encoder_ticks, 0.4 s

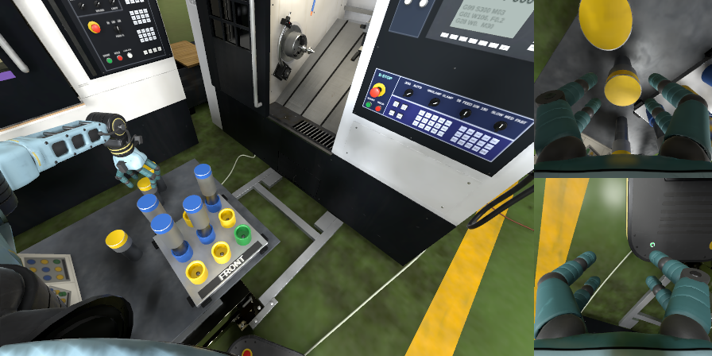R joints 8 15 -114 31 7 -14 17, 87 -234 509, 0 0 -100, 0 100 0, 63, tips 19 -40 131, 19 40 131, -19 40 131, -19 -40 131. L joints 76 73 -95 65 -85 71 -83, 456 562 955, 0 0 -100, 27 -96 0, 60, tips 19 38 131, 19 -38 131, -19 -38 131, -19 38 131. Torso joints 812. Base. Head 17 49. Camera 127 25 1509, 63 19 -75, 30 -96 0
2142,2218,752,2404,2123,1884,2238,63,19,-40,131,19,40,131,-19,40,131,-19,-40,131,2912,2879,965,2786,1075,2858,1102,60,19,38,131,19,-38,131,-19,-38,131,-19,38,131,812,0,0,2048,2244,2602

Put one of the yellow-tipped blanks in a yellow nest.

2141,2218,752,2404,2121,1884,2239,63,19,-39,131,19,40,131,-19,40,131,-19,-40,131,2872,2855,958,2753,1090,2813,1090,61,18,39,131,19,-39,131,-19,-38,131,-19,39,131,812,0,0,2048,2243,2602
